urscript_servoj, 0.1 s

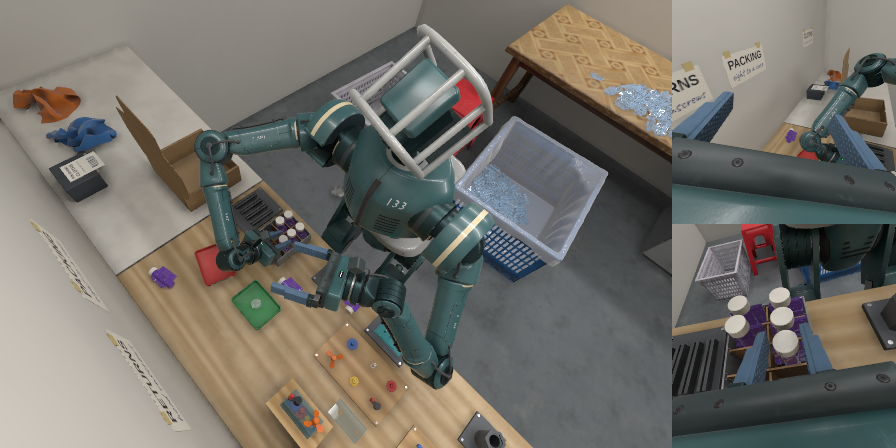R joints 83 36 -117 95 -50 94 -132, 263 -180 90, -86 0 -51, -1 100 2, 36. L joints 44 29 -24 137 -118 59 -7, 401 12 433, 47 -88 -7, -84 -42 -34, 110. Torso joints 420. Base. Camera 576 217 1098, -41 -28 -87, -71 70 11
servoj([1.4414, 0.6343, -2.0480, 1.6527, -0.8659, 1.6492, -2.2977]) # right
rq_move(172) # right
servoj([0.7701, 0.5123, -0.4206, 2.3901, -2.0652, 1.0235, -0.1168]) # left
rq_move(0) # left
set_torso([0.420])
set_base([0.000, 0.000, 0.0000])

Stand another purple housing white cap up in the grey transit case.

servoj([1.4419, 0.6347, -2.0480, 1.6539, -0.8666, 1.6484, -2.2971]) # right
rq_move(152) # right
